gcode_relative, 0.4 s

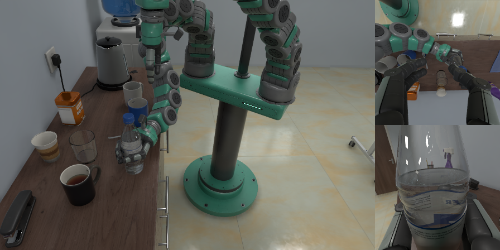R 817 -36 93, 99 12 0, 12 -99 0, 0, tips 0 -9 143, 12 5 144, -12 6 145. L 655 -40 305, 5 -1 -100, 85 53 3, 42, tips 0 30 146, 12 -29 147, -12 -29 147. Camera 1179 397 635, -68 -40 -61, -53 85 4

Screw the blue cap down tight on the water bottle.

T1 G91 G1 X24.6 Y8.2 Z-4.9
T2 G91 G1 X-1.8 Y1.0 Z2.3 A0.0 B0.0 C0.0 S42.1
